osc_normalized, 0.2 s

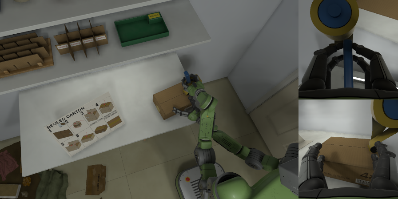R 617 103 129, 93 35 -12, 35 -94 0, 126, tips 19 -74 146, 18 74 146, -18 72 147, -18 -76 146. L 687 71 313, 87 -3 -49, -12 95 -28, 15, tips 18 14 146, 18 -17 146, -18 -16 146, -18 15 146. Base. Camera 198 504 1335, 39 -15 -91, -33 -94 1

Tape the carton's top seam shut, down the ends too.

[0.000, -0.002, -0.005, 0.000, 0.000, 0.000, -1.00, 0.000, 0.000, 0.000, 0.000, 0.000, 0.000, 0.000, 0.000, 0.000, 0.000, 0.006, 0.005, -0.021, 0.169, -0.011, -0.049, -0.001, -0.014, 0.99, 0.000, 0.000, 0.000, 0.000, 0.000, 0.000, 0.000, 0.000, 0.000, 0.000, 0.000, 0.000, 0.000, 0.000, 0.000]
